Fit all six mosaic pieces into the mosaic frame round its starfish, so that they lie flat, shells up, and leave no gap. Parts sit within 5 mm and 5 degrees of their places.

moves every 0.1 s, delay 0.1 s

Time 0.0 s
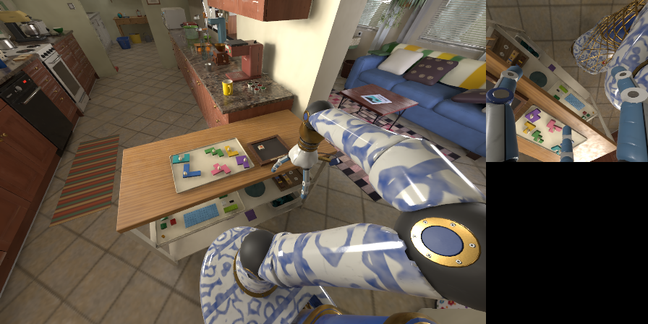C547 R552619345501600500421501439142t500418647i571541647m429541647e557544265

hold
B502496500
B508486500
B516474500
B523463500
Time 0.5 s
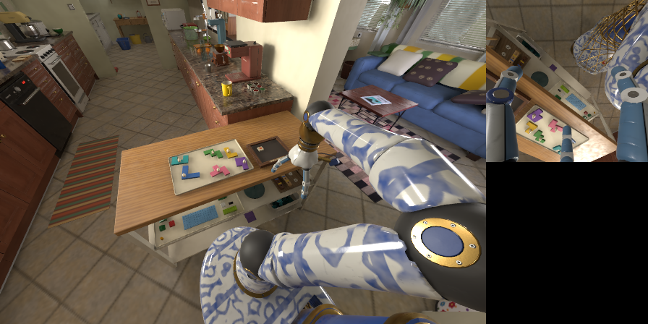C547 R552618345501600501421501439142t500418647i571541647m429541647e556544264

B527456500
B527455500
B527457500
B523463500
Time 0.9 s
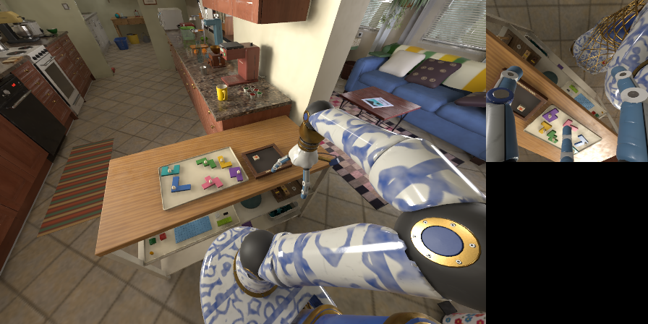C547 R551619345501600500421501439142t500418647i571541647m429541647e556544262

B517472500
B509485500
hold
hold
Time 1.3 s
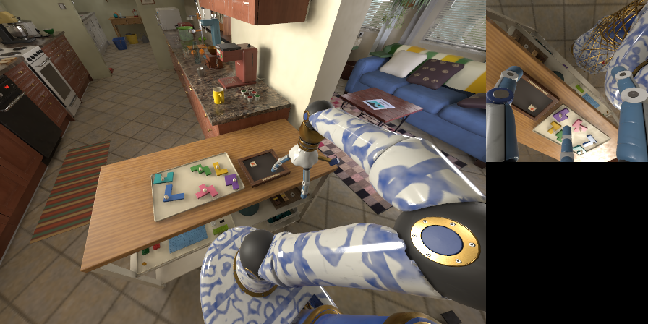C548 R552619345500600500421500439142t500418647i571541647m429541647e557544264

hold
hold
hold
R499500501
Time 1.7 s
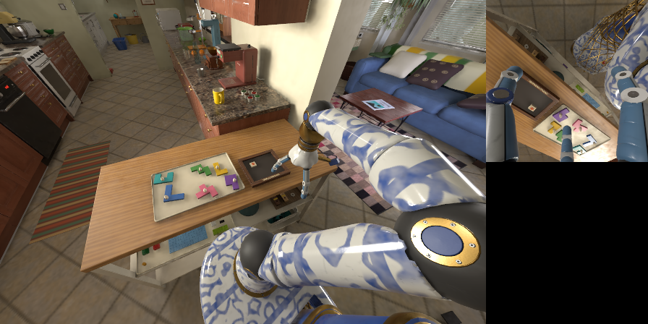C547 R552619345501600500421501439142t500418647i571541647m429541647e557544265

R493502505500501500500t500506500i495497500m505497500
R485504510500502500500t500512500i490494500m510494500
R475507517500505501500i490494500m510494500
R468509523500508501500t500509499i491495499m509495499
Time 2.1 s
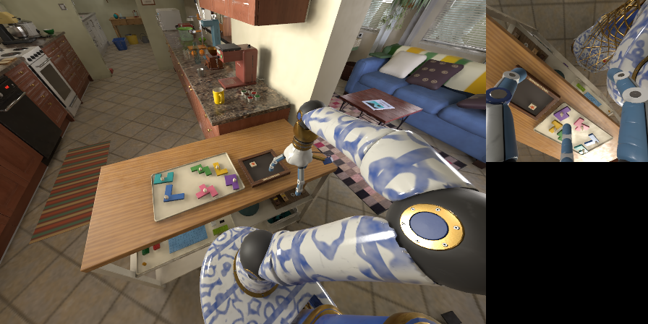C547 R547620349500600500419500441131t500427647i564537647m436537647e555542268

R461512528500510500500t500506500i491495500m509495500
R456513530500512500500t500506500i490495500m510495500
R457513530501512500500t500506500i490494500m510494500
R461512528501511500500t500507500i490494500m510494500e475496534
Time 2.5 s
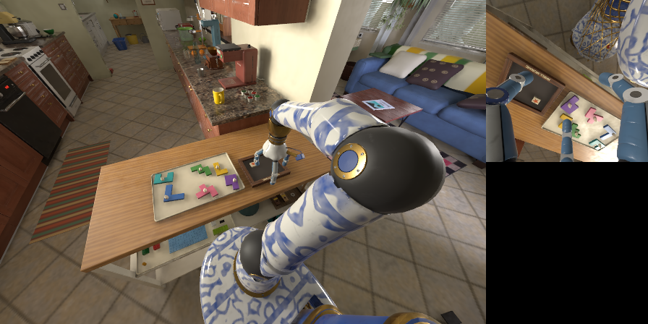C547 R529626360501600499411500455109t500435647i553531647m447531647e542535283

R460512529501511501500t500507500i490494500m510494500e501506538
R457515531501512501500t500508500i490494500m510494500e511512544
R455517532501512500500t500508500i490494500m510494500e506515549
R454518533501513500500t500509500i490494500m510494500e498517550
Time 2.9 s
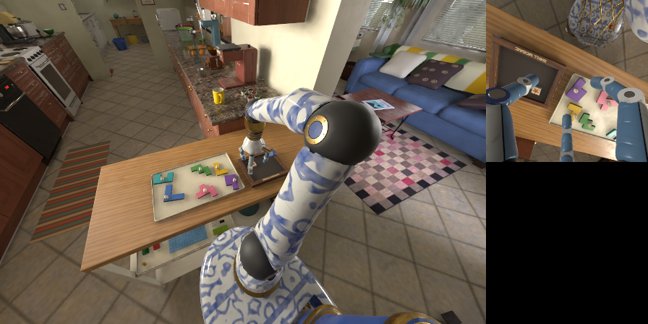C547 R511632373500600499404500471085t500444647i541524647m459524647e538537301

R454519532501513501500t500509500i489494500m511494500e492519549
R455520531501513500500t500509500i489494500m511494500e487521547
R456522531501513500500t500512500i489494500m511494500e481523545
R457524531501512500500t500512500i489494500m511494500
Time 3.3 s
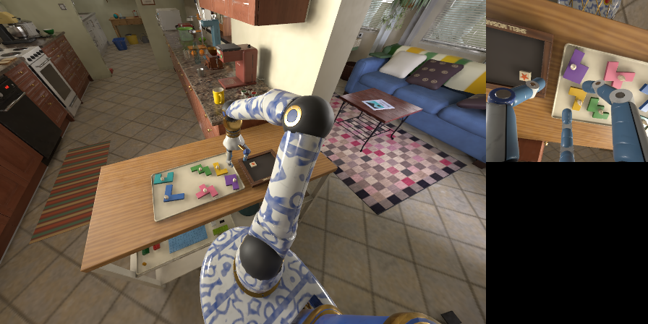C547 R491640387501600499400501491059t500455647i529517647m471517647e535546324

R459527529502512500500t500512500i495497500m505497500e480530540
R463528525502511500500t500512500i495497500m505497500e483531535
R470527520501510501500t500512500e486530530
R479526515501508501500t500504498i492495497m508495497e491526524
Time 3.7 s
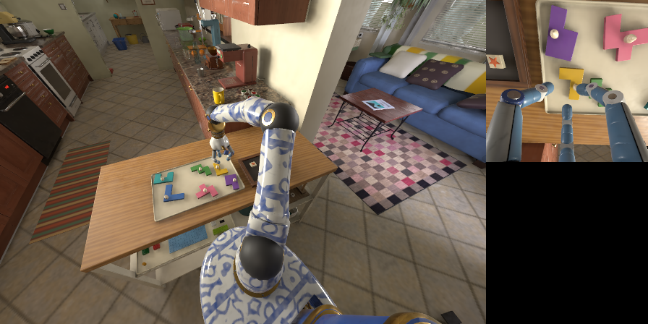C547 R474652399501600499400501508038t500470647i521513647m478513647e526559342

R487523510501505500500t500513495i480488490m520488490e494519516
R494518505t500502500i499499500m501499500e499513509
R498511501t500510498i492495496m508495496e503509505
R500505500t500497503i511506505m489506505
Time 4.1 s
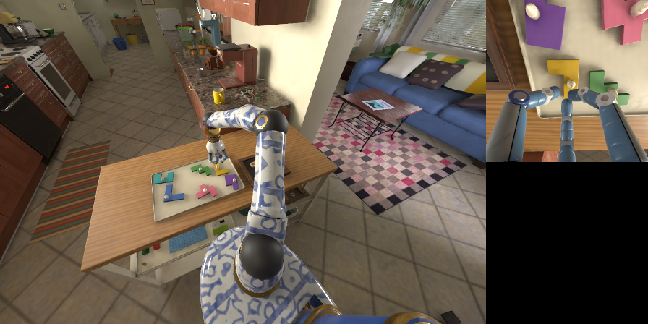C547 R469661403501600499401501514014t500479645i511506643m489506643e523568350

Ri508505503m492505503
hold
hold
hold
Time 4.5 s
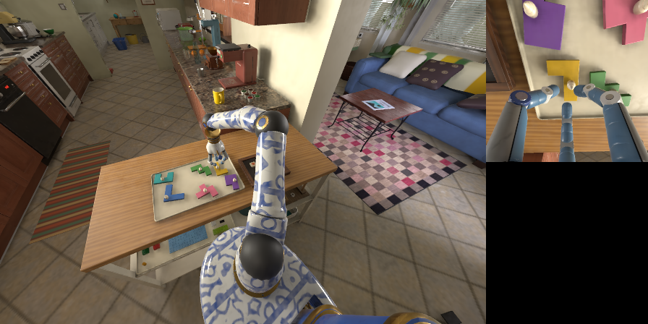C547 R468662403500600500401500514028t500477647i519511646m481511646e523569351

R499501495
R497503491
R497510492
R498518495500501501500
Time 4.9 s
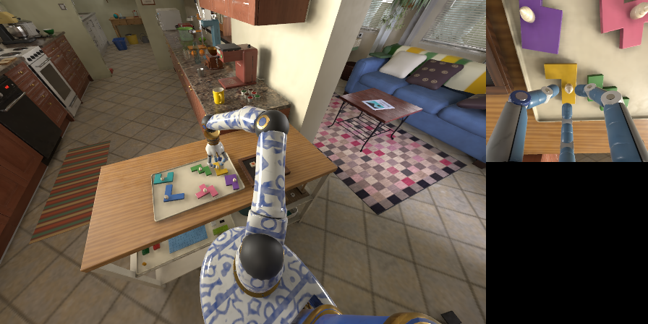C547 R468663400500600500401500514030t500477647i520511647m480511647e523569350

R499521497
R500520499500500500500
R500517500e503513507
R500514500e506513507
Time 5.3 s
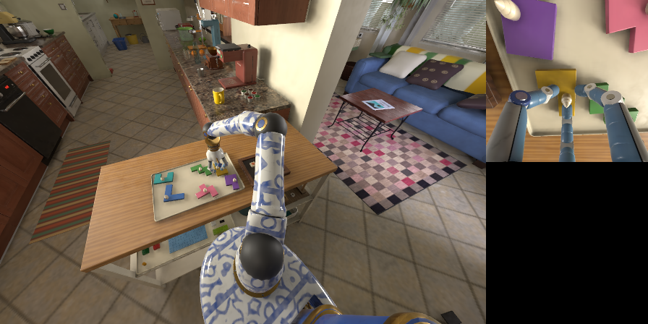C547 R467671400500600500401500515029t500477646i520511647m481511646e523572353

R500517500
R500519500t500499501i498499500
Rt500504499i492495496m507495498
Rt500511496i483490491m515490493
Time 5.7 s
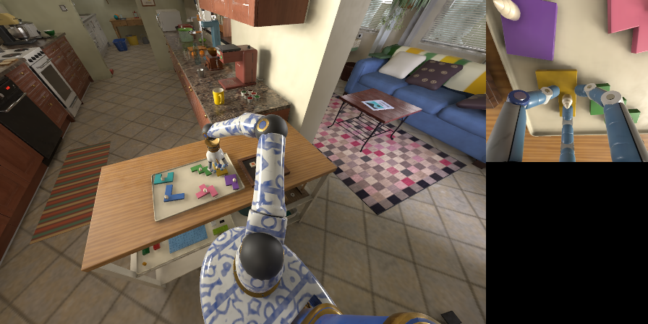C547 R467672400501600501401501515029t500478645i519511647m481513645e523574355

Rt500519492i474485484m524485487
Rt500523489i469481478m528483482
R502514499t500515493m526486485
R502508499t500511495i475484483m522488488
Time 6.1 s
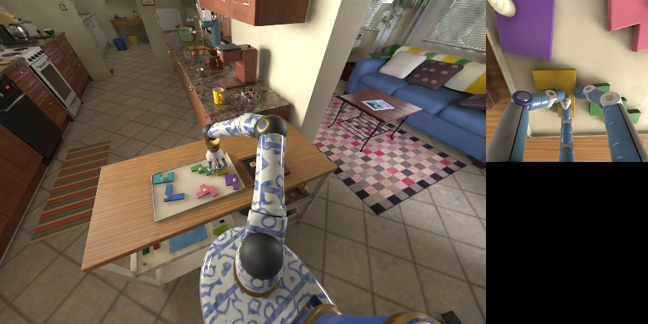C547 R467672400500600501401500515016t500488640i515511645m485508641e524575354

R502501499t500509497i479485486m519490491
R502492499t500507497i482486488m517491492
R501484499t500506498i487488491m514494494
R501481500t500502499i496494497m505497498
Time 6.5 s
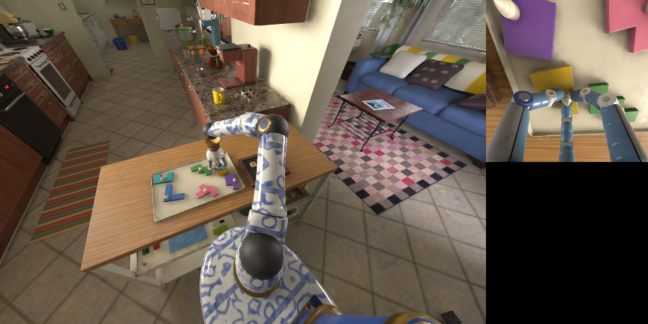C547 R467670399500600500401500515011t500486643i509508643m488506642e525574353

R500486500t500501500i500498500m501500500
R500493500t500499500i503500501m498501501
R500497500t500498501i504501502m496502502
Rt500497501i505502502m495502502
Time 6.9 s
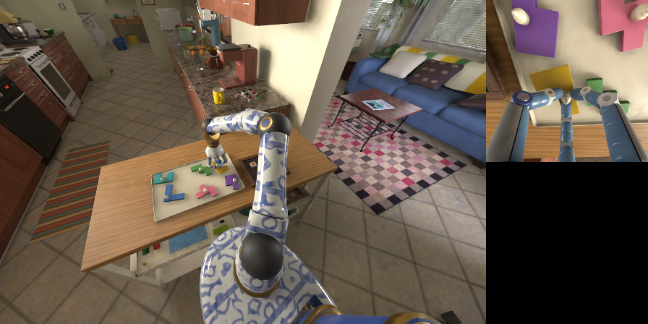C547 R467665399500600500401500515015t500483644i512508644m486507643e525571351

Rt500497502i503501501m498502502
Rt500495502i506503502m496504502
Rt500496502m497503502
hold
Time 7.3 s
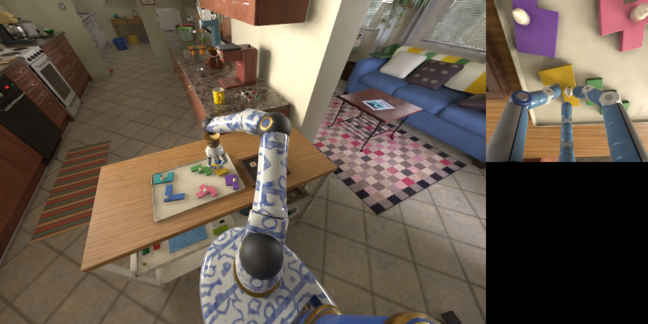C547 R467665399500600500401500515024t500479646i517510646m482510645e525571351

hold
R499505498500497500500
R498509496500494500500
R499514497500491500500
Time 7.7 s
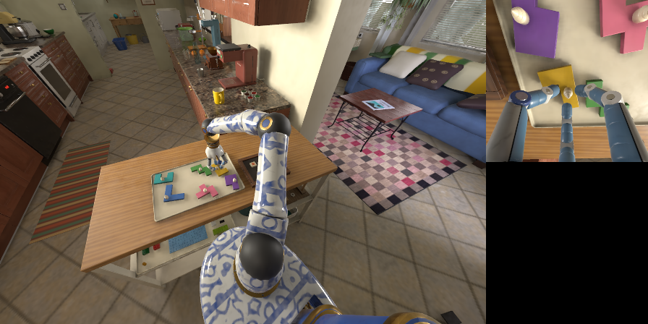C547 R467666399500600500401500512029t500478647i519512646m481511646e525572352

R500518499500490500500
R500518500500490500500
R500515500501492500500
R500517500500495500500
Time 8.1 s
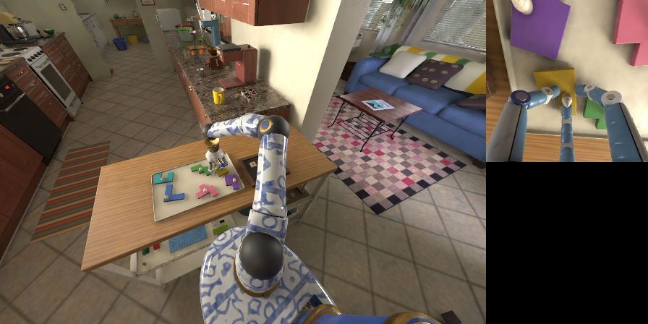C547 R467671399500600501400500497028t500479645i519512646m481511646e525575354

R500519500499497500500t500497502m499501502
hold
R500518499498499501500
Rt500494504m497502504
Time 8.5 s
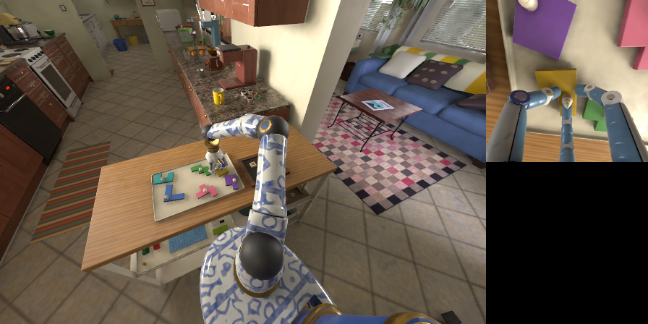C547 R467672399501600502400501493026t500480644i519512646m482510644e525575355

hold
R499517499t500493505
R500512499t500492505m496503505
R500505500t500492505
R500496499m495504504
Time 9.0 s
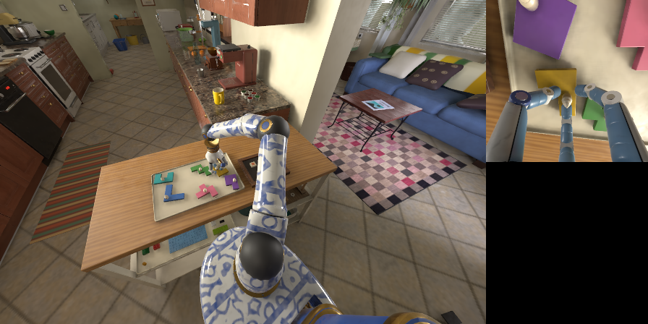C547 R467671399501600502400501493026t500480645i519512646m482510645e525575354

R500488499t500491504m495505504
R500484500t500497501m497503501
R500489500t500503498m501499498
Rt500505497m503498497
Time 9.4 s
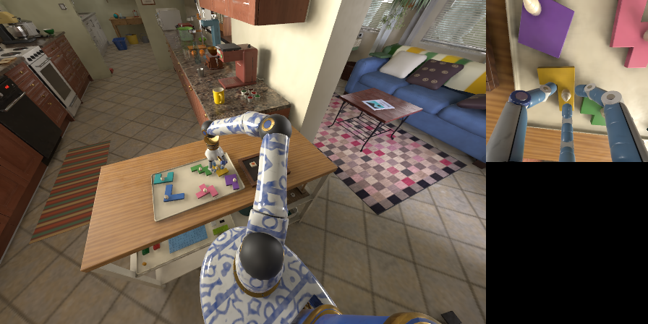C547 R467667398500600500400500493036t500472650i519512646m478513650e527573353

R500499500
R500500500t500502499
R501504499
R502509499500499500500
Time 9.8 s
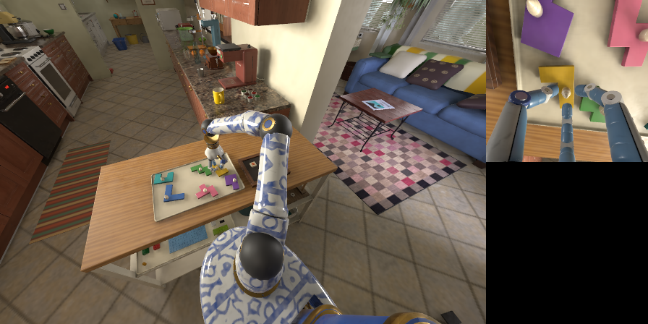C547 R467666398500600500400500493030t500477647i519512646m480512647e527573352

R502511499
R501512499500499500500
R501511499
R501509499
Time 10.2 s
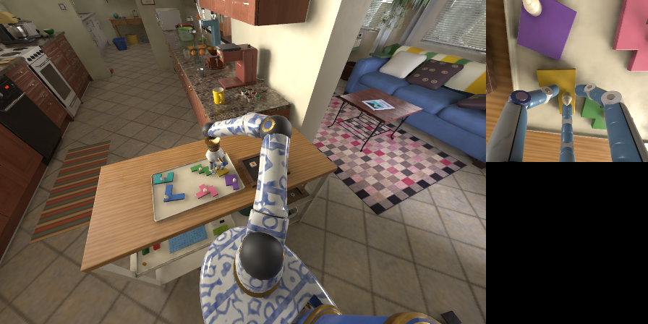C547 R467670398500600500400500491030t500477647i519512646m480512647e527575353

R500509500
R500510500
R500510500
hold
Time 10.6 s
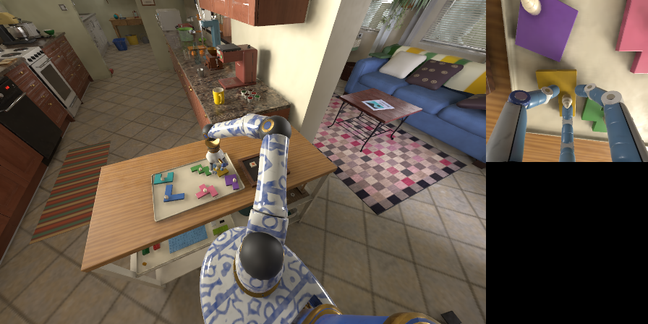C547 R467671398500600501400500491030t500478646i519512646m480512646e527575354

Rm500498501
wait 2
R500504500
R500498500t500499502m499497502
R500489500
R500480500
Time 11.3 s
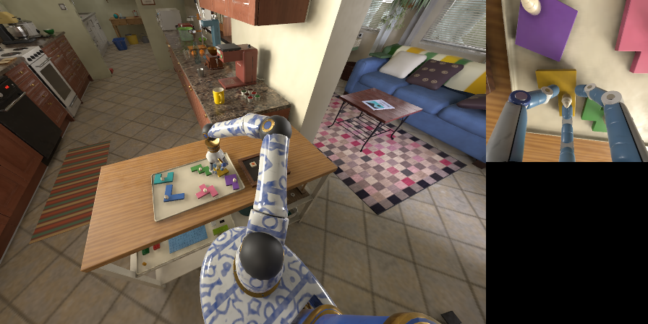C547 R468671398500600500400500491030t500477647i519512646m480511647e527575353

R500480500t500500499m501501499
R500485500
R500493500
hold
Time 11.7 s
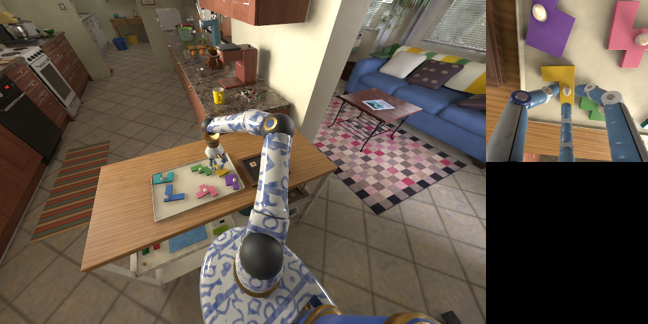C547 R468663398500600500400500491030t500477647i519512646m480510647e528572351

hold
hold
hold
R499504501
R498509503500499500500
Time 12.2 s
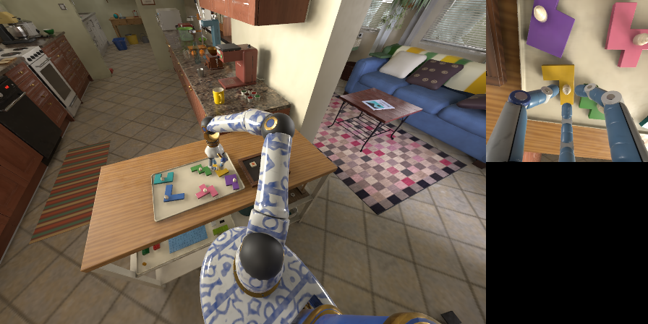C547 R468663398500600500400500491030t500477647i519512646m480511647e528571351

R498511504
R498512503
R499511502
R500509501
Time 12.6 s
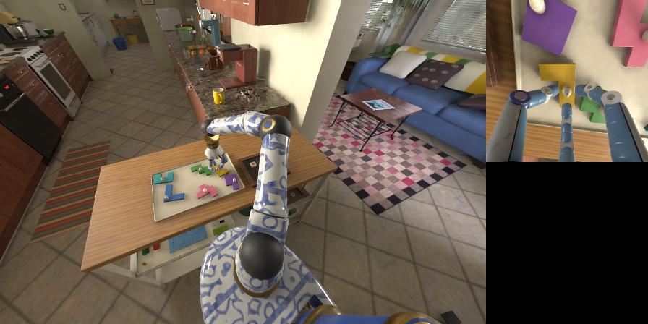C547 R467667399500600500400500490030t500477647i519512646m480511647e527575353

R500506500
R500504500
hold
hold
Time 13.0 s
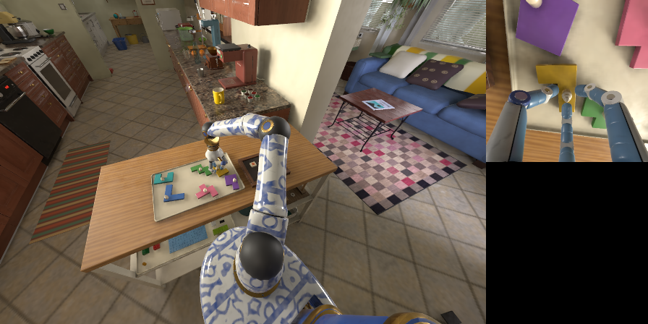C547 R467670399500600500400500490030t500477647i519512646m480511647e527576354

hold
Rt500505500i496497500m504498500
hold
Rt500505500m504498500
Rt500505500i496497500m505498500
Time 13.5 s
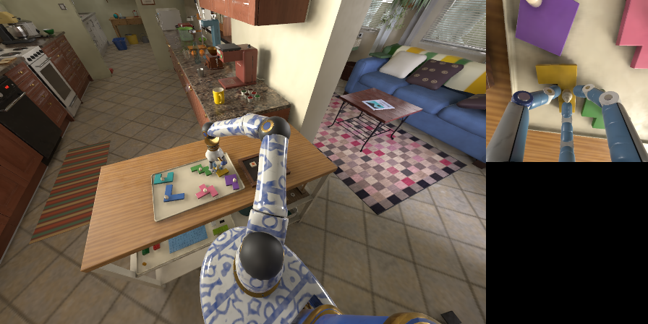C547 R467670399500600500400500490023t500481647i517510647m483510647e527576354

Rt500505500i496498500m504498500
Rt500505500i496498500m504497500
Rt500505500i495498500m504497500
Rt500502499i497498499m502498499
Rt500505497i493496496m507496496
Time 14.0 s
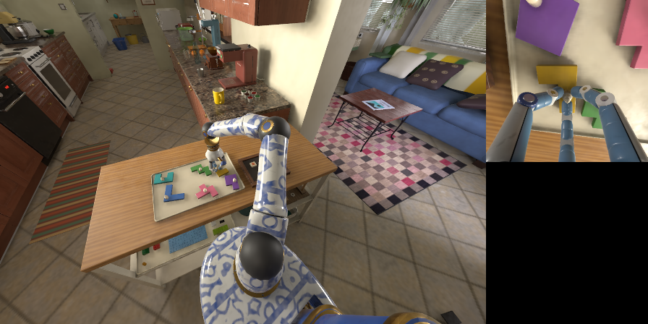C547 R467670399500600500400500490014t500485647i514508647m487508647e526576354

Rt500508495i489494493m511494493
Rt500509495i489493493m512494493
hold
Rm510495494
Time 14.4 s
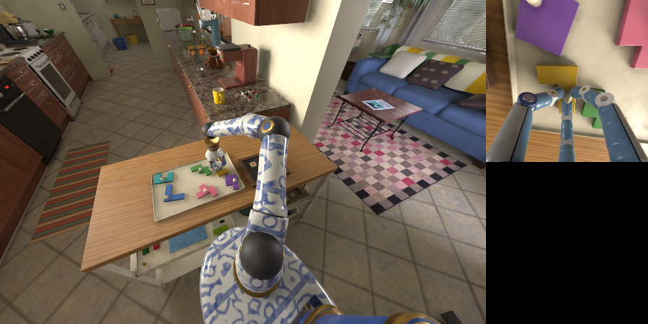C547 R467670399500600500400500490012t500486646i513507646m488507646e527576354

hold
hold
R500490500
R501480499
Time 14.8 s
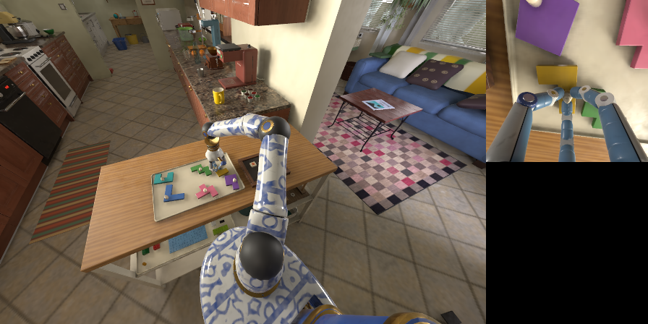C547 R467670399500600500400500490012t500486646i513507646m488507646e527576354

R508470498
R517465497500501500500
R534470494500504500500e522476479
R549481491499506500500e530477474
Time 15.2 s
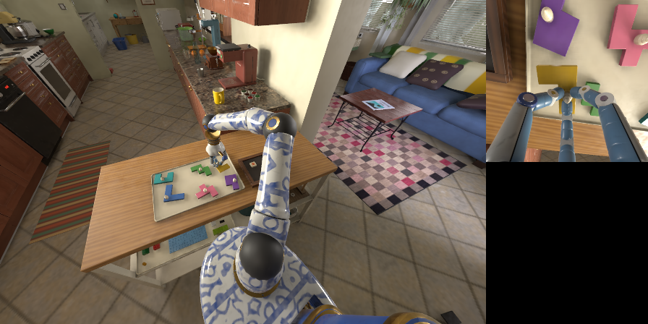C547 R470658399500600501400500491012t500486646i513507646m488507646e530570350

R557490489499506500500
R559496489499506500500
R555500490499506500500
R552503490499506499500
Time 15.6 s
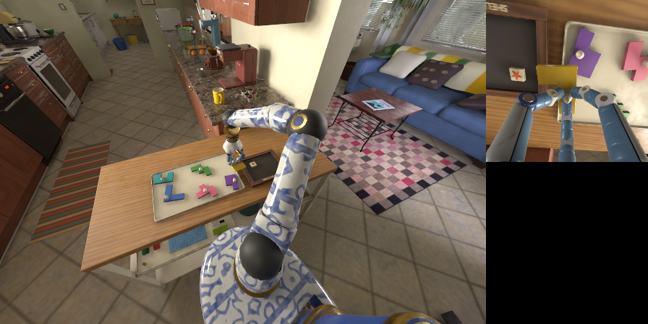C547 R494653394499600501400499500012t500486646i513507646m488507646e545561337

R543505492499505499500
R535507494500503499500
R523508496
R513509497500501500500
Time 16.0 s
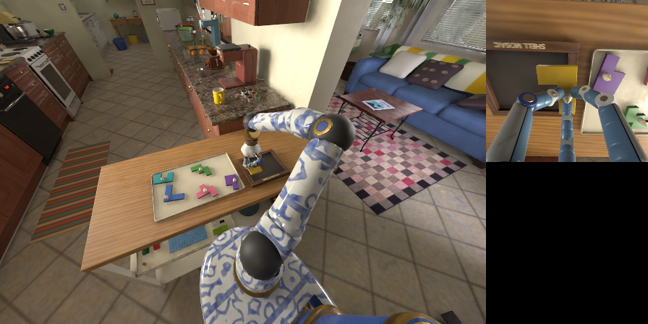C547 R513655391500600500400500508012t500486646i513507646m488507646e555559329

R505506499499501500500
hold
hold
hold
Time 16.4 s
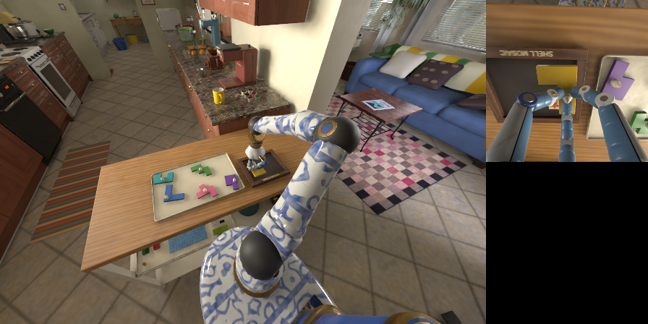C547 R517657390500600500400500508012t500486646i513507646m488507646e557560328

hold
R500506499
R501513499500501500500
R501515500
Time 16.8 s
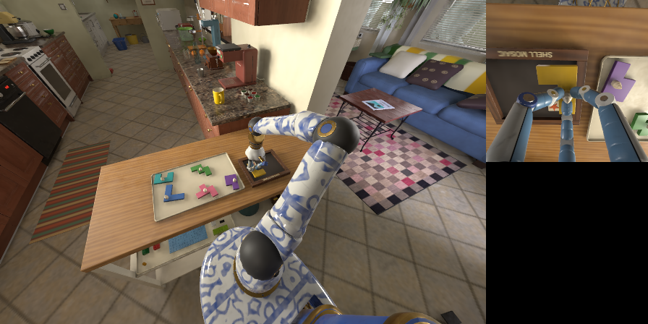C547 R517659390500600500400500509012t500486646i513507646m488507646e557561329

R500513500500501500500
R500508499
hold
hold
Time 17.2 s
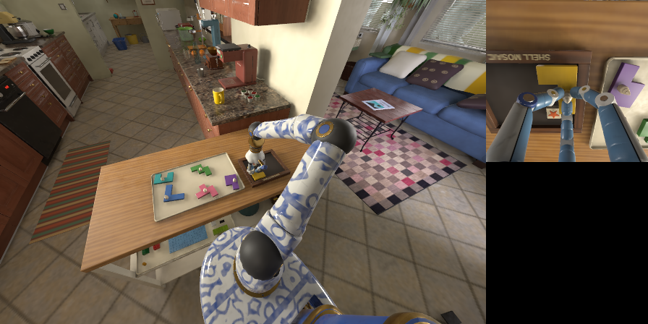C547 R517664390500600500400500510012t500486646i513507646m488507646e557563331

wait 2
R500501501
R500503501
R500503500
R500502500
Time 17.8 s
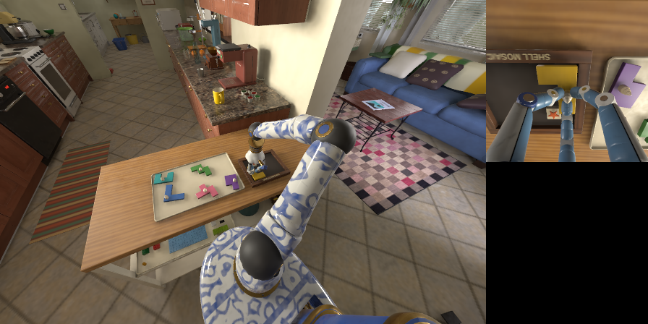C547 R517665390500600500400500510012t500486646i513507646m488507646e557563331

R500502500
R500503500
R499504498
R498504498
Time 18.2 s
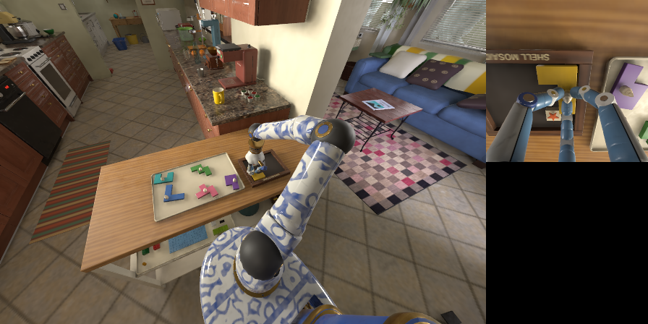C547 R517666390500600500400500510012t500486646i513507646m488507646e557564332

R498504499m510496495
R499504499501500500500
R500503500
hold
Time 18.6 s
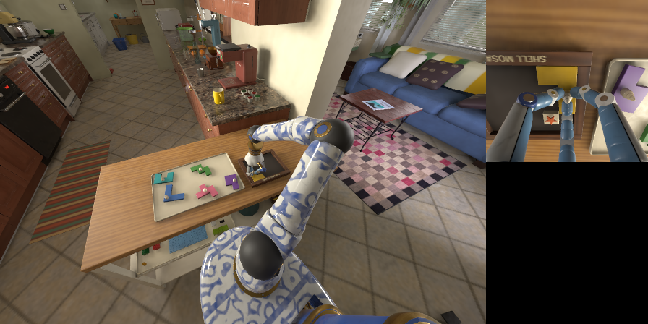C547 R516668389500600500400500510012t500486646i513507646m488507646e557564332

hold
R500500500t500504498i494496497m505498498
R500499500t500499500i499500500m500499500
Ri501500500m499500500
R500499500t500499500i501501500m499501500
Rt500498500i502501500m498501500
Rt500497500i502501500m498502500
Rt500494500i505503500m495503500
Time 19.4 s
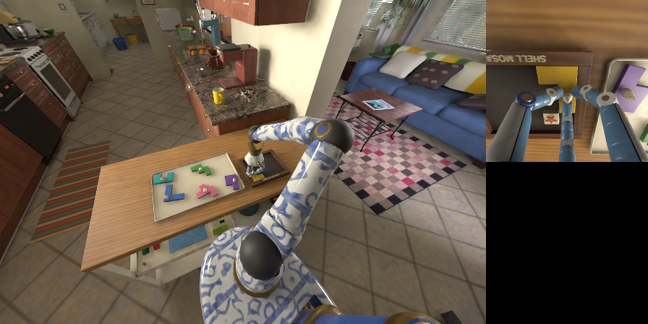C547 R516668390500600501400500510017t500484646i515508647m486508646e557564332

Rt500494500
Rm496502500
R500498500
R500491499
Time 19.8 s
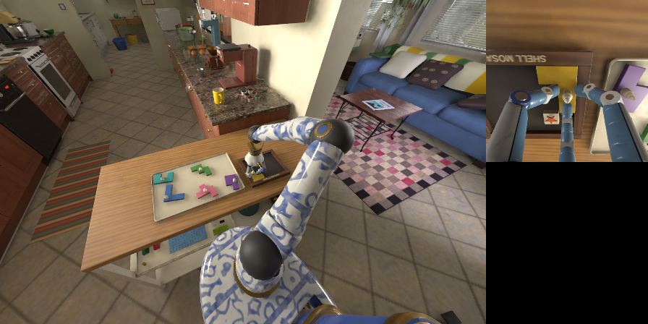C547 R516668390500600501400500510028t500478646i519511647m481511646e557564332

R498483499
R490476497500498500500
R479473493499495500500e488485493
R465477488499488500500
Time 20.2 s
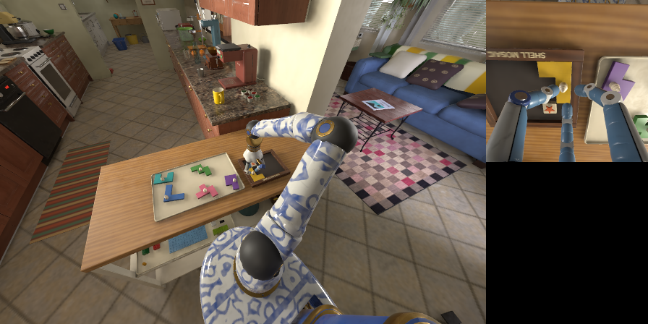C547 R513659388500600501400500508029t500477646i519511647m481511646e556561329

R454485485500482500500
R449492484500479500500
R447496482500477500500
R446498482500476500500
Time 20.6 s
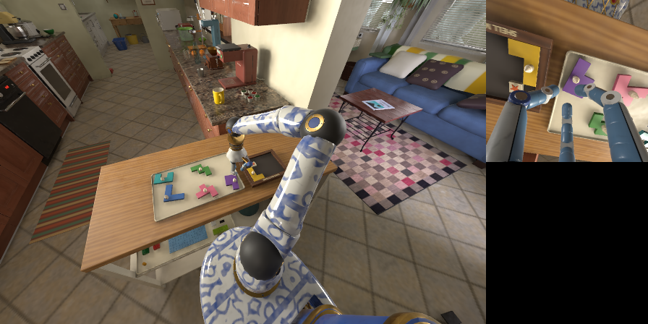C547 R493653382500600501402501480029t500477646i519511647m481511646e549557331

R446500482499476500500
R446501482499477501500
R447500482500477501500
R447499483500476501500
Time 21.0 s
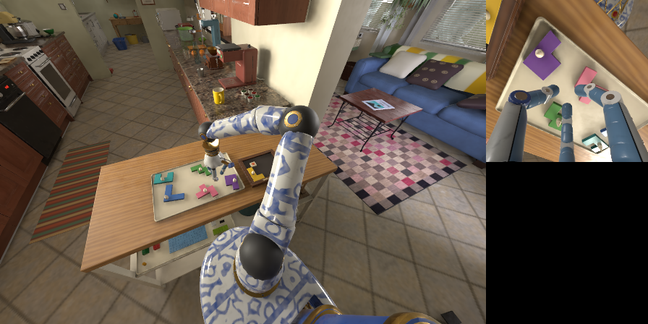C547 R468653373501600500416501446029t500477646i519511647m481511646e537559339

R447500483500477501500
R447500482500477501500
R447500482500476500500
R447501482500476500500
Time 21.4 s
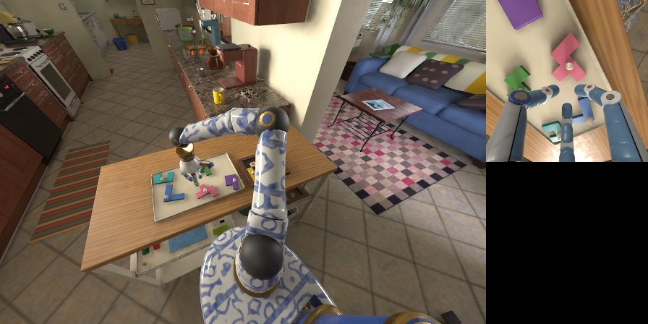C547 R445653365501600500441500419029t500477646i519511647m481511646e522564347

R448501483500477501500
R451502483500479501500
R455504485500481501500
R463507488500486501500
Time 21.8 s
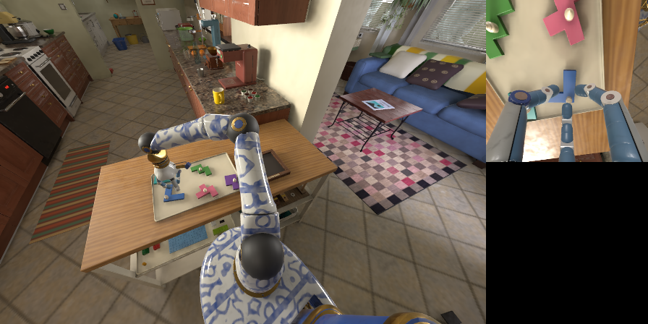C547 R422654358501600500472500404029t500477646i519511647m481511646e502572352

R472509491501491501500
R482510495501496501500
R490510497
R497506499500499501500
